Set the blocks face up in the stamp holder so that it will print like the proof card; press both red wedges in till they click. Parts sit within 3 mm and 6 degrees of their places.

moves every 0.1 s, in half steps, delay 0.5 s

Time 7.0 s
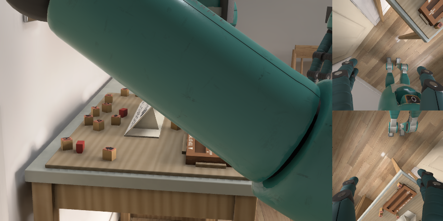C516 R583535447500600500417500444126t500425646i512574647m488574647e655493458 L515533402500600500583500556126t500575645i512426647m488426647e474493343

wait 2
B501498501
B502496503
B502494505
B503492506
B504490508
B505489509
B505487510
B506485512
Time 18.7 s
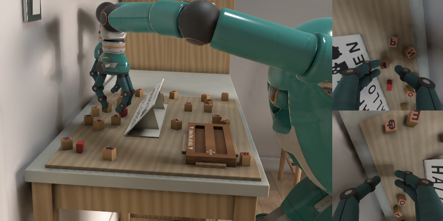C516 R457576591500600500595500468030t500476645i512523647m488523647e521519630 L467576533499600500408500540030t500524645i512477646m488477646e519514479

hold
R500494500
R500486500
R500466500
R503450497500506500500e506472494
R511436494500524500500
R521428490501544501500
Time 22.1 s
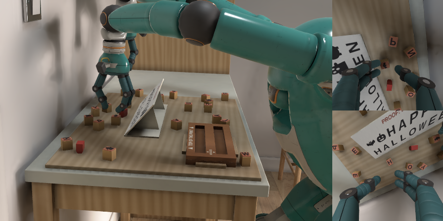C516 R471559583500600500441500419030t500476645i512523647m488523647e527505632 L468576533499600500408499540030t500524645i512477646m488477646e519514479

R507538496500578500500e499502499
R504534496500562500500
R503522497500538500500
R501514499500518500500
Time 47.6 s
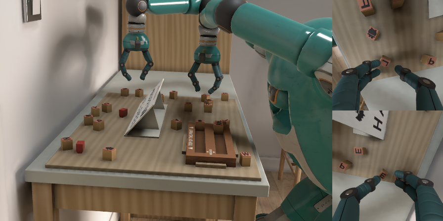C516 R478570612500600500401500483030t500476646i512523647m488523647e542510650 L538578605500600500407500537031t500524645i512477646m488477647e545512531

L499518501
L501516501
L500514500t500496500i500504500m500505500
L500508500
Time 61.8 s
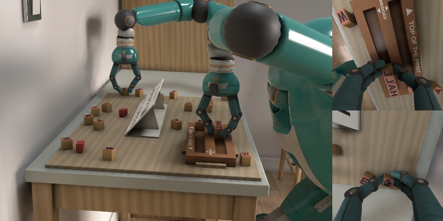C516 R469582615500600500400500493017t500482646i512515646m488518647e536515647 L537580500501600499408501540017t500519646i512486646m488483647e535512427

R500496500 L500502500m500503499
R501488499 L500504500t500499500m500501500
R507474487e500484494 L501502501t500502500i500498500m500498500
R516464469500500497500 L501500501t500504500i500497500m500497500
R531458441500498494500 L500494500t500505500i500495500m500496500
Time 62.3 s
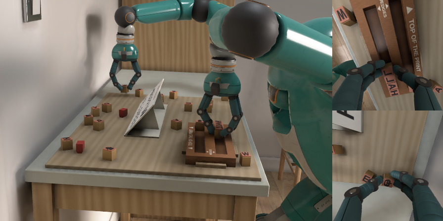C516 R469580615500600500400500493017t500482646i512515646m488518647e536514647 L537580501501600499408501540017t500519646i512486646m488483647e535512427

R543460420500496492500 L496488499500502500500t500501500i500499500m500499500
R551460403500494492500 L486476498500510500500t500503500i500495501m500495500
R554462397498496490500e482472466 L470468494500520500500t500502500i500495501m500496500e510486493
R554460394498496490500 L439466489500538500500i500495501e510492490
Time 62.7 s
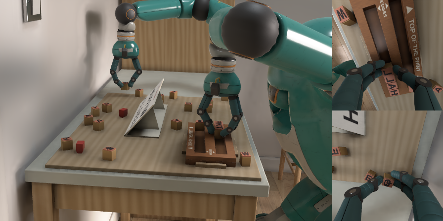C516 R470575611501600500400501493017t500482646i512515646m488518647e536511646 L537580501501600499408501540020t500521646i512485646m488482647e534512427

R556462395498496490500 L412468482500556500500e505502491
R554466394498496490500 L393468478500568503500i500498500
R553474396498496490500 L388472479500572503500
R554484397498496490500 L388478479500574503500
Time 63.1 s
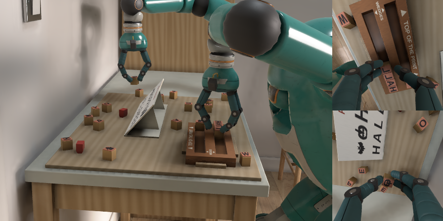C516 R481566592506600499401506489017t500482646i512515646m488518647e533507641 L534575500501600499412501547029t500524646i512480646m488477647e536510426

R556492395498496490500e472484437 L385486479500576503500
R553498396498496490500e474484434 L385498479499574504500
R554506394497496489500e473490427 L385510479499576504500
R553516396496496490500 L385520479499576504500m500501499
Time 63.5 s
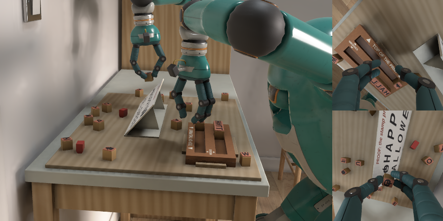C516 R492559569513599499402513486017t500482646i512515646m488518647e528502630 L512569496500600500442500581031t500525646i512477647m488476647e536512426

R554526394497496492500 L382524479497576506500e470518543
R554536397497496492500 L385526479497576506500
R554542397498496490500e477516411 L386524480497574506500
R550544404497496492500e482516414 L393526481496568504500
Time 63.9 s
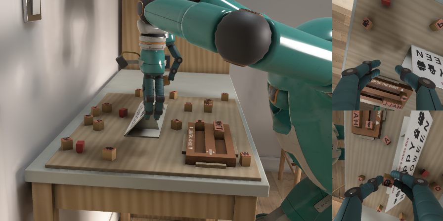C516 R504558546520598499403520483017t500482646i512515646m488518647e522499615 L488568491499600500492500600032t500525646i512477647m488476647e531517430

R543542417497496492500 L406524485496562504500
R528528444 L438518490499544504500
R516514469497500497500 L463510495499524504500
R508506486 L484504499499510504500
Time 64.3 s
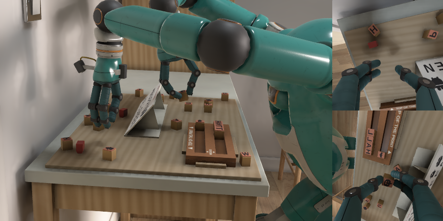C516 R516565523527596498406526480017t500482646i512515646m488518647e516501597 L463573486497600501546501589031t500525646i512477647m488477646e524522441

hold
L499500501
hold
hold
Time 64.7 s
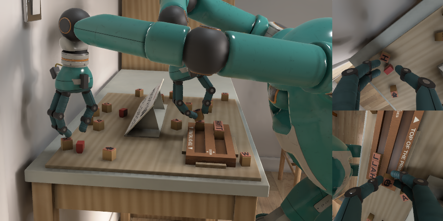C516 R523572510531595497407529478017t500482646i512515646m488518647e514505585 L449577483496600501572502570031t500525646i512477647m488477646e519525453

hold
hold
R500512503500496503500 L496510502500502506500
R502522504500492506500 L493522504502502510500
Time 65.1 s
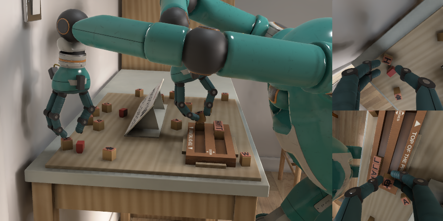C516 R523572509531595497407529478017t500482646i512515646m488518647e514505584 L448577483495600501573504569031t500525646i512477647m488477646e519525453

R503524503 L494526503502500507500
R500518500 L496520502
R499514501 L497516500
R497508500500498500500 L500514500t500495500i500504500m500503500
R496504502 L500508500t500494500i500505500m500504500
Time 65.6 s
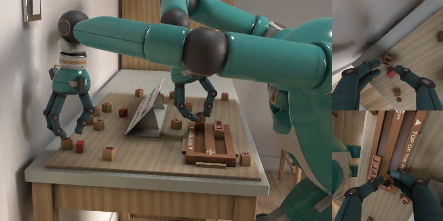C516 R524574510529596498407528475017t500482646i512515646m488518647e514506584 L447579484491600501573506568031t500525646i512477647m488477646e520526451

R494500500500500503500 L500504500t500494500i500505500m500504500
R497500500502502513500 Lt500495500i500505500m500504500
R503502500502500524500e514466491 Lm500504500
R508504500504500531500 Lt500497499i500502499m500501500
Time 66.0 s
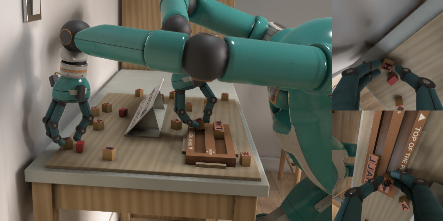C516 R523577510529596498407527474017t500482646i512515646m488518647e513507584 L447583484490599501573507568030t500524646i512477647m488478646e519528451

R510506501504500534500
R510508504502500530500 L500498500t500495499i500505499m500501500
R507508507502500521500 L500492500t500496499i500505499
R504506507500500511500 L500484500
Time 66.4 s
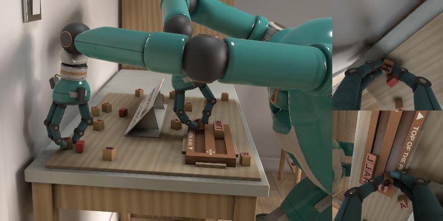C516 R523578510523597499406522474017t500482646i512515646m488518647e514506584 L447584484490599501573507568020t500518646i512481647m488482646e519528451

R503504506500500503500 L499482499
L500488500
L500496500
hold
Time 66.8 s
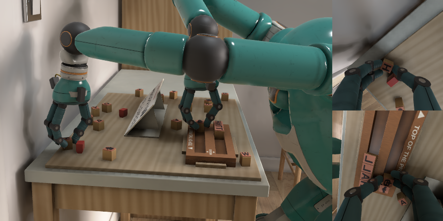C516 R524579511499600501403499474017t500482646i512515646m488518647e518496580 L447583484490599501573507568018t500517646i512481647m488483646e519528451

hold
hold
R501502501t500502499m500496498
Rt500501500m500499500
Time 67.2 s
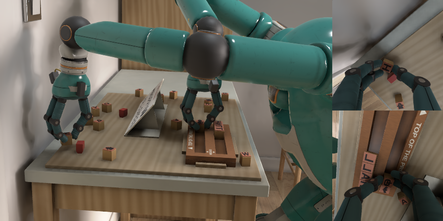C516 R525579511498600501403498474017t500482646i512515646m488518647e519496581 L447580484490599501573507568017t500517646i512481647m488484646e520527451

Rt500499500i500501500m500501500
R499498501t500497500i500503500m500502500
R499492501t500496500i500504500m500503500
R497484500t500499500i500501500m500499500
R490466507500502500500t500495500i500506500m500504500e510480512 L500494500
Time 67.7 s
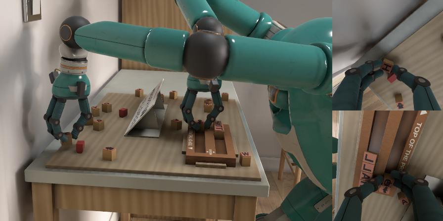C516 R525580511498600501403498474017t500482646i512515646m488519647e519496581 L447580484490599501573507568017t500517646i512481647m488484646e520527451

R478448517500506500500t500496500 L504488501
R455436532500514500500m500503499 L517476505499502499500
R433434550500520500500 L536468509498506496500
R419446561500522500500 L563468518500514492500
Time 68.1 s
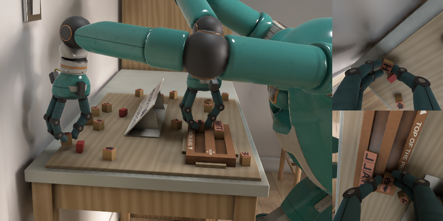C516 R525578512498600501403498474023t500479646i512518646m488521647e519495581 L447580484490599501573507568017t500517646i512481647m488484646e520527451

R412462566500524500500i500501500e507498562 L591474523500518489500
R410480569500526500500e504506556 L607480527500520486500
R410492569500526500500e500514550 L614484528501520484500
R410504569500524500500e497520541 L617488531501522484500
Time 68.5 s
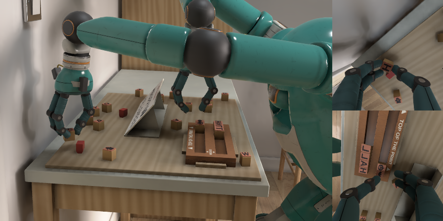C516 R516565519498600501401498483031t500475646i512523646m488524647e521491591 L451576485491600501574506567017t500517646i512481647m488484646e521524449

R410512569500524500500e495522534 L617494531501522484500
R410524566500524500500e492526526 L615496530504522484500
R408536567500526500500e489532520 L615500530504522484500
R411546567500526500500e486536514 L615506530504522484500
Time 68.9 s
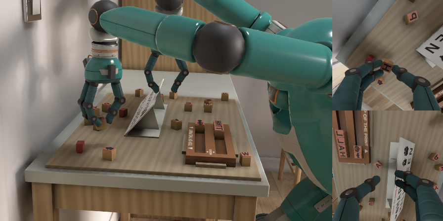C516 R497560533499600500400499502031t500475646i512523646m488524646e521493603 L472571491500600501583500555017t500517646i512481647m488484646e525521439

R412550566500524500500 L617508531505522483500
R425548555499520501500 L607510530504520484500
R442544544499516501500 L593512525504518487500
R465528525500510500500 L565512518504512490500e499504501
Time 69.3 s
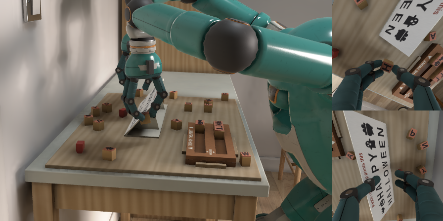C516 R479564547500600500402500518031t500475646i512524646m488524646e520497608 L494570497508600502590492543017t500517646i512481647m488484646e528520433

R485514510501504501500 L537508510504506493500
R496506502 L516502504501502496500
hold
hold
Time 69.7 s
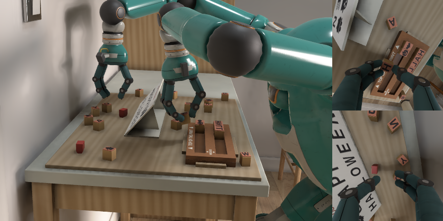C516 R461575561500600500407500536031t500475646i512524646m488524646e516507610 L520572503519598502595481526017t500517646i512481647m488484646e529521431

hold
hold
hold
hold
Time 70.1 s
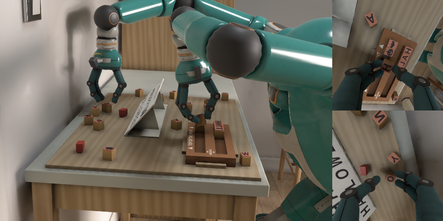C516 R459577562500600500407500537031t500475646i512524646m488524646e515509610 L525572505522597503595478523017t500517646i512481647m488484646e529521431

R494502506500502500500 L500510503
R490504510 L499520504499498501500
R493510507500502500500 L499524504
R499512501 L497520503
R500516500 L499512501
R500520500 L497506500
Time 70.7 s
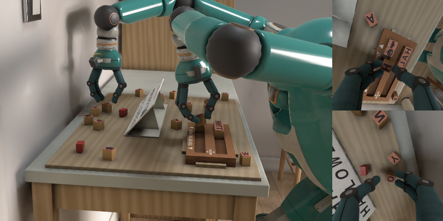C516 R459577562500600500407500537031t500475646i512524646m488524646e515508610 L525573505523597503595477524017t500517646i512481647m488484646e529521431

R500518500 L496502502499500501500
R500512500t500505500i500496500m500496500 L496502502499500504500
R500508500t500506500i500495500m500495500 L500500500502500513500
Rt500506500 L504502498503500523500
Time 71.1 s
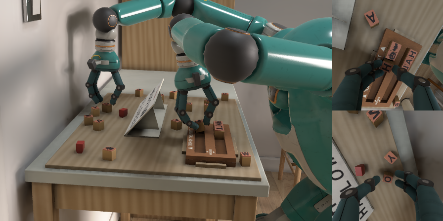C516 R457580564499600500408499538031t500475646i512524646m488524646e515510610 L525577506522598502594478525017t500517646i512481647m488484646e528524432

Rt500504500i500495500m500495500 L507504498504500531500
Rt500502499i500499500m500499500 L508504500504500534500
R500500500t500504498i500498499m500498499 L509506503502500530500e507484496
L509508505502500521500
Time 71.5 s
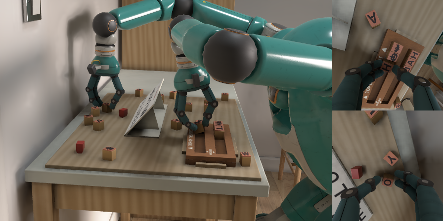C516 R457583564500600500408500538027t500478646i512522646m488522646e515511610 L524578506520598502595480525017t500517646i512481647m488484646e528524432

R500498500m500496499 L506508506
R500494500t500502500i500499500 L503506506
R500484500
R500482500
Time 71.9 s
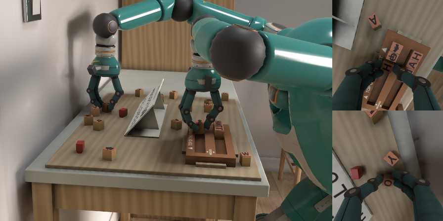C516 R458583564500600500408500538020t500482646i512518646m488519647e515512610 L526578506498600504597501524018t500518646i512482647m488484646e530522429

R500488500t500503499
hold
hold
L500502500t500498500i500504499
